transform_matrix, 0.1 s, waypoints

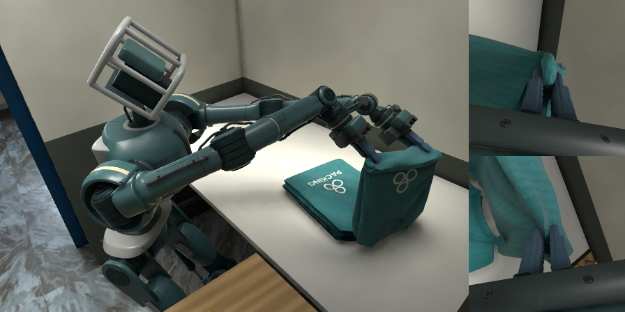R 657 44 1121, 68 -22 -70, 44 -64 63, 10. L 811 168 1081, 78 -36 -52, 36 -43 83, 11. Base. Camera 508 -767 1640, -23 81 -53, 97 22 -9
right matrix: 0.588 0.436 0.681 0.657 0.734 -0.640 -0.224 0.044 0.338 0.632 -0.697 1.121; gripper: 0.010
left matrix: 0.522 0.356 0.775 0.811 0.828 -0.431 -0.359 0.168 0.207 0.829 -0.519 1.081; gripper: 0.011
base: 0.000 0.000 0.000

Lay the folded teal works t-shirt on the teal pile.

right matrix: 0.589 0.471 0.657 0.651 0.729 -0.661 -0.180 0.052 0.349 0.585 -0.732 1.111; gripper: 0.006
left matrix: 0.525 0.370 0.767 0.804 0.824 -0.447 -0.348 0.177 0.214 0.814 -0.540 1.071; gripper: 0.008
